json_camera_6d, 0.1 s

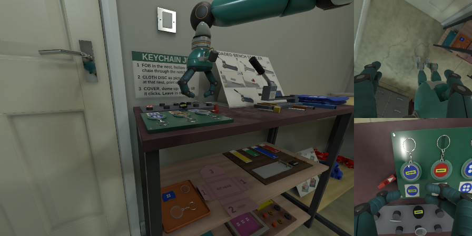R 74 -71 418, -1 97 25, -93 9 -36, 44, tips 0 -31 130, 12 30 131, -12 29 131. L -359 -151 -109, 0 97 25, 70 -18 69, 126, tips 0 75 145, 12 -74 147, -12 -74 147. Base. Head -46 15. Camera 98, 0 -97 -25
{"right": {"position": [0.074, -0.071, 0.418], "rotation": [0.371, 0.236, -0.898, -0.929, 0.088, -0.360], "gripper": 0.044, "thumb": [0.000, -0.031, 0.130], "index": [0.012, 0.030, 0.131], "middle": [-0.012, 0.029, 0.131]}, "left": {"position": [-0.359, -0.151, -0.109], "rotation": [-0.717, -0.175, 0.674, 0.697, -0.182, 0.694], "gripper": 0.126, "thumb": [0.000, 0.075, 0.145], "index": [0.012, -0.074, 0.147], "middle": [-0.012, -0.074, 0.147]}, "base": [0.000, 0.000, 0.000], "head": [-0.800, 0.255]}

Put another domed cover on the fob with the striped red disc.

{"right": {"position": [0.051, -0.083, 0.462], "rotation": [0.370, 0.236, -0.898, -0.929, 0.091, -0.359], "gripper": 0.044, "thumb": [0.000, -0.031, 0.130], "index": [0.012, 0.029, 0.131], "middle": [-0.012, 0.029, 0.131]}, "left": {"position": [-0.359, -0.151, -0.109], "rotation": [-0.717, -0.174, 0.675, 0.697, -0.181, 0.694], "gripper": 0.126, "thumb": [0.000, 0.075, 0.145], "index": [0.012, -0.074, 0.147], "middle": [-0.012, -0.074, 0.147]}, "base": [0.000, 0.000, 0.000], "head": [-0.797, 0.255]}
